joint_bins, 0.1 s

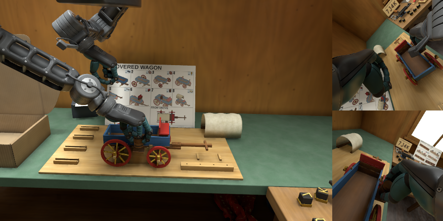R joints -65 17 -16 123 -51 -12 62, 143 -142 941, 16 20 -97, 98 10 18, 25, tips 16 25 125, 24 66 126, 6 66 125, -10 43 56. L joints -44 10 -83 116 -81 -102 77, -13 -28 1073, -4 17 -98, -98 -22 1, 0, tips 16 -40 106, 20 -51 107, 7 -44 68, -10 -41 60. Torso joints 611. Base. Camera 372 -778 1308, -20 91 -37, 97 23 3

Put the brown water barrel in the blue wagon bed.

128 128 128 128 128 128 128 29 128 128 128 128 128 128 128 128 128 128 128 128 128 128 128 128 128 128 128 1 128 128 128 128 128 128 128 128 128 128 128 128 128 128 128 128
